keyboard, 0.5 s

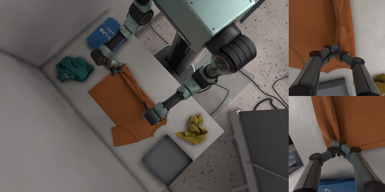R -155 1280 307, 36 93 -6, -87 31 -38, 0, tips 0 1 142, 12 -4 144, -12 6 145. L 30 1240 29, -6 99 11, 90 1 43, 0, tips 0 4 146, 12 -5 147, -12 -9 146. Base. Camera 1322, 0 99 10, 100 0 0

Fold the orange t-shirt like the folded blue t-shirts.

R> a4 f15 s4 i7 e10 l4 L> a13 f44 s13 e9 l3
